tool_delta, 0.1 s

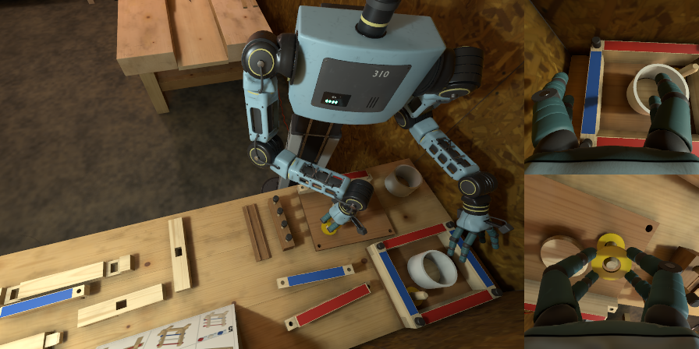R 289 811 283, 0 100 0, -86 0 -51, 37, tips 19 -27 130, 19 27 131, -19 27 131, -19 -27 131. L 702 752 178, 22 71 -67, -95 0 -31, 112, tips 19 66 131, 19 -66 131, -19 -66 131, -19 66 131. Base. Camera 906, 3 86 50, 100 -4 0

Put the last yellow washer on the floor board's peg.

R499499530500500500485t500510498i500484496m500484495r500516495 L500500500t500500500r500500500 B500500500
